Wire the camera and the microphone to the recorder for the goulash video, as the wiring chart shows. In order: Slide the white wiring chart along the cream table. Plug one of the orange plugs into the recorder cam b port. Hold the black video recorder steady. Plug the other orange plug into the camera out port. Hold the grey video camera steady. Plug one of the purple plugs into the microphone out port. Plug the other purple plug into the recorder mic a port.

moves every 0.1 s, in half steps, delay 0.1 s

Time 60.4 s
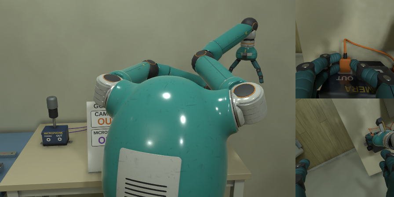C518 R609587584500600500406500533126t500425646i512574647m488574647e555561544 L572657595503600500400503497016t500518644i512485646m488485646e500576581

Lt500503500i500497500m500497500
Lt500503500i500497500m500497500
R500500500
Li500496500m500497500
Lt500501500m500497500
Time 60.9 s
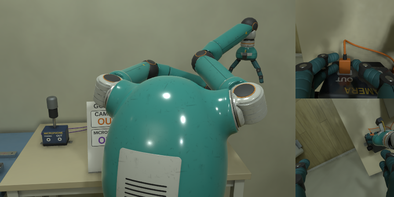C518 R609587584500600500406500533126t500425646i512574647m488574647e555561544 L572657595503600500400503497024t500522645i512481647m488481646e500577581

hold
L501494498t500501501
L501482489m500499500
L493464483500504500500
L482448482501512502500
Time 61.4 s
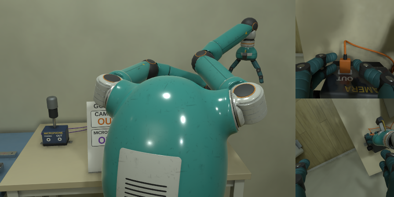C518 R610587584500600500406500533126t500425646i512574647m488574647e555561544 L572656594503600500400503497028t500523645i512478647m488478647e500575581

L462438492499518502500e461452509
L439438505499524502500
L422448525499528504500
L410468541499528504500
L407484552499526502500e417488514
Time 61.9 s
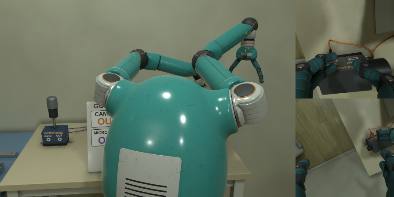C518 R610587584500600500406500533126t500425646i512574647m488574647e555560544 L560641594501600500401501515028t500523646i512478647m488478647e487564584

L408498554500524500500e418494512
L406506550500526500500e419500507
L401512548501528502500e420506503
L403512545501530502500e422506498
L402520541499532502500e426510495
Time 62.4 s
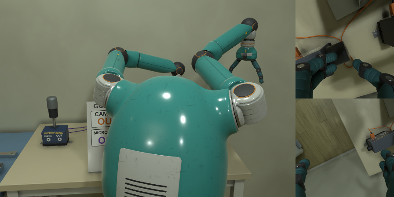C518 R610587584500600500406500533126t500425646i512574647m488574647e555560544 L534640608500600500408500539028t500523646i512478647m488478647e464563587

L402520543500532500500e427510492
L402516543500532500500e430508487
L402518541501532502500e435510486
L402518541501532502500e439510485
L399520538500532500500e441510482
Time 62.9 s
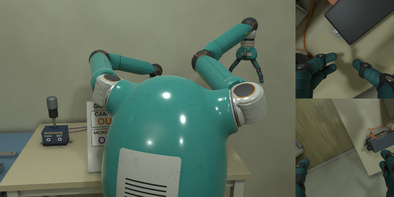C518 R609587584500600500406500533126t500425646i512574647m488574647e555560544 L507644620500600500424500565028t500523646i512478647m488478647e444566584

L398518536500528500500e444508479
L399516532500524500500e448506478
L397520524501522502500
L395520520501518502500
L395516520500516500500
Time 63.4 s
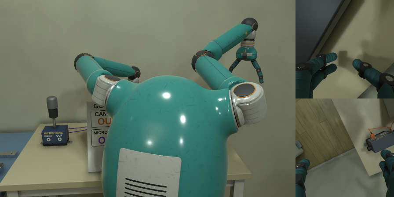C518 R610587584500600500406500533126t500425646i512574647m488574647e555561544 L479650629500600499443501582028t500523646i512478647m488478647e429568578

L394518517500516500500
L394518517501516502500e464502475
L396518516501514502500e471502479
L401518517500514500500e473508481
L408516514500514500500e479510485
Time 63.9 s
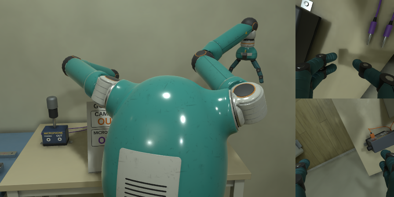C518 R610587584500600500406500533126t500425646i512574647m488574647e555560544 L451655634500600499455500589028t500523646i512478647m488478647e418570572

L422514512500512500500
L438510510501508502500
L454508507501506502500
L468504505
L486502502500502500500
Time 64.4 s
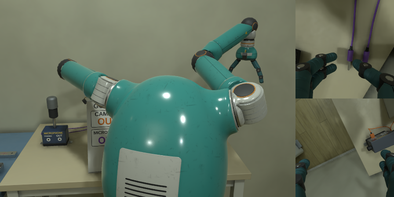C518 R609587584500600500406500533126t500425646i512574647m488574647e555560544 L432658637500600499464500593028t500523646i512478647m488478647e414573569

hold
hold
L504510505
L505522511502502499500
L506530513502504499500
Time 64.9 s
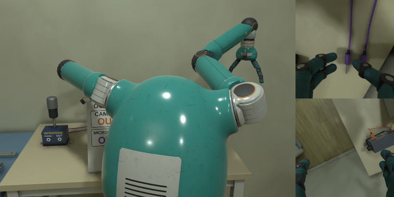C518 R610587584500600500406500533126t500425646i512574647m488574647e555560544 L430659637500600499465500594028t500523646i512478647m488478647e414574569

L505532511
L502530506
L501526504500502500500
L501522502
L502516499
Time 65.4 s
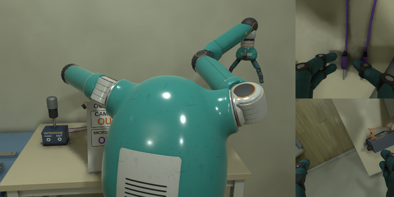C518 R610587584500600500406500533126t500425646i512574647m488574647e555560544 L431667640500600500467500594028t500523646i512478647m488478647e417579572

L500508500
Lt500501500
hold
hold
L498502501i500499500
hold
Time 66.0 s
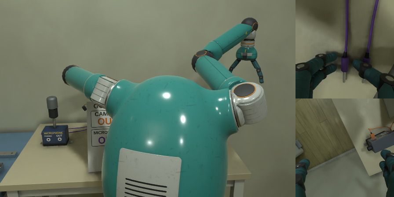C518 R610587584500600500406500533126t500425646i512574647m488574647e555560544 L431669640500600500467500595029t500523646i512478646m488478646e418580573

L498502499
Lt500501500
hold
Li500499501
Lt500496500i500503501m500503501
Lt500495500i500504500m500504500
L498502501t500495500i500505500m500505500
Lt500495500i500506500m500506500
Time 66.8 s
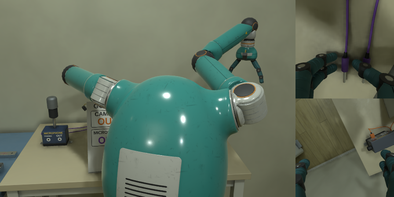C518 R610587584500600500406500533126t500425646i512574647m488574647e555560544 L431669640500600500467500595025t500521645i512479647m488479647e418580572

Lt500495500i500505500m500505500
Lt500495500i500505500m500505500
Lt500495500i500505500m500505500
Lt500495500i500505500m500505500
Lt500500499i500505500m500501500
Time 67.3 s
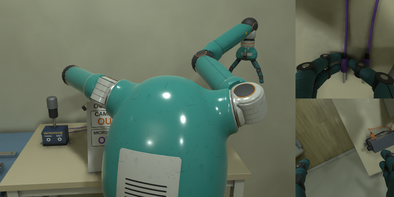C518 R610587584500600500406500533126t500425646i512574647m488574647e555560544 L431669640500600500467500595012t500514646i512486647m488486647e418580572

Lt500497499i500502499m500502499
Lt500493497i500504498m500505498
Lt500491497i500505498m500506498
Li500505498
Li500506498m500506498
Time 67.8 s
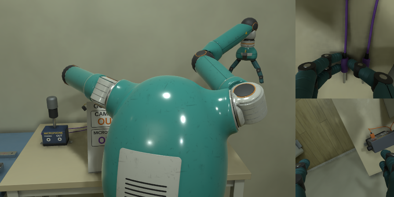C518 R610587584500600500406500533126t500425646i512574647m488574647e555560544 L431669640500600500467500595009t500513645i512487647m488487647e418580572

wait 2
L500500500t500488495i500509496m500510496
Lt500484492i500513494m500513494
L500494500t500486494i500511496m500511496
L500486500t500489495i500509497m500509497
L500476500
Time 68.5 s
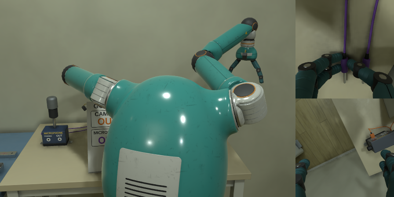C518 R609587584500600500406500533126t500425646i512574647m488574647e555560544 L431669640500600500467500595007t500512645i512488646m488488646e417580572

L501468496500496500500e494474495
L496466472500486500500
L486468446500474500500
L479470423500462500500
L477474409500454500500
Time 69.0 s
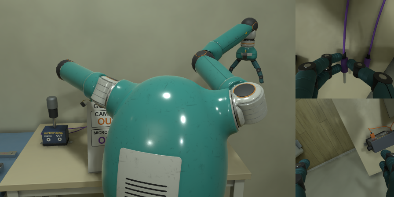C518 R610587584500600500406500533126t500425646i512574647m488574647e555560544 L429661634500600500458500591008t500512645i512487646m488488646e412572567

L475482401499450498500t500488495i500510496m500510496
L474488397499450498500t500486494i500511496m500511496
L472492398499450498500t500485493i500513495m500512495
L472494398498450499500t500487494i500511496m500511496
L469496396498452499500t500488495i500510496m500510496
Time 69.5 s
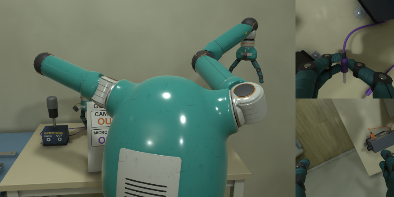C518 R610587584500600500406500533126t500425646i512574647m488574647e555560544 L422656607500600501422499563007t500512645i512488646m488488646e397561546

L468498397498456501500t500489495i500509496m500509496
L459502404499458504500e483470422
L451506410500458508500t500488495i500510496e487476427
L441512428503460516500t500489495i500509496e494482443
L431518443502462522500
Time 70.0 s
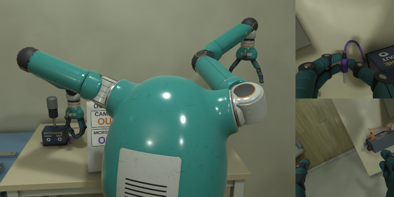C518 R610587584500600500406500533126t500425646i512574647m488574647e555560544 L412656581496600501403496525007t500512645i512488646m488488646e391553524

L435520463501466525500
L444516481501470525500
L457514490501478518500
L469510494500484515500
L482504497
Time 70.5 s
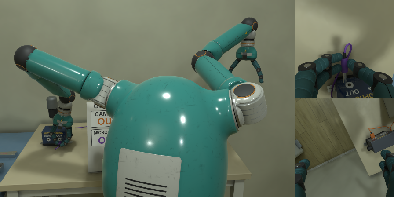C518 R610587584500600500406500533126t500425646i512574647m488574647e555561544 L395660571476597499403476496007t500512645i512488646m488488646e391551521

hold
hold
hold
L501502502500502500500t500483492i500513495m500513495
L500502508500504500500t500481491i500515494m500515494
L501502510498506501500t500481490i500516493
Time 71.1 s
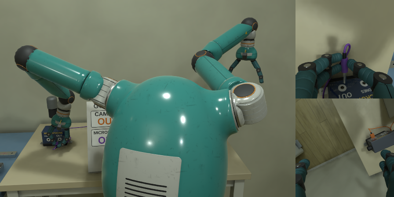C518 R609587584500600500406500533126t500425646i512574647m488574647e555561544 L393661571473596498404473493007t500512645i512488646m488488646e392551522

L501502510496508501500
L499500511498508501500m500515493
L500500513
L500500513
L500500513
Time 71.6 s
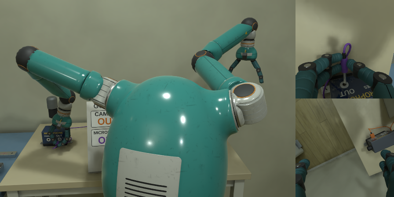C518 R609587584500600500406500533126t500425646i512574647m488574647e555561544 L393661574472596498404472499006t500511645i512488646m488488646e392552525

L499500511
L499500511
L499500511
L499500511
L500500513
